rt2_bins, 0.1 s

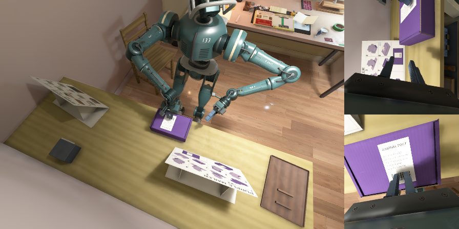R 477 3 88, 15 2 -99, 11 -99 -1, 16. L 408 234 132, 84 -37 -40, -37 16 -92, 40. Base. Camera 869 230 1007, -40 -21 -89, -44 90 -2

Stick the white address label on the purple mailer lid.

0 128 127 122 128 128 128 219 128 128 128 128 128 128 163 128 128 128
